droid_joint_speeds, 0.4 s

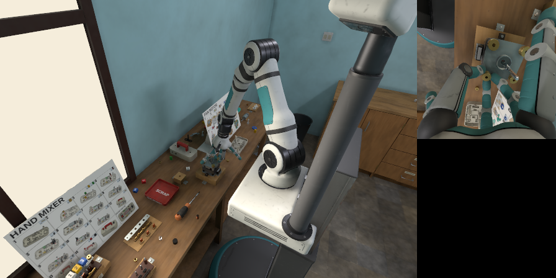R joints 31 28 129 19 25 -8, 408 -171 122, 5 13 -99, 76 -65 -5, 16, tips 0 -16 148, 110 -35 132, 10 12 148, -9 13 147, -113 -37 129. Torso joints 742. Base. Camera -21 662 958, 41 -69 -60, -85 -52 2

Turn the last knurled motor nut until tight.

[-0.05, -0.09, 0.19, 0.12, -0.35, 1.76, 1.00, 0.000, 0.024, -0.016, -0.023, 0.007, 0.019, -0.011, -0.013, -0.014, 0.014, -0.021, -0.012, 0.019, 0.006, 0.016, 0.000, 0.000, 0.000, 0.000]
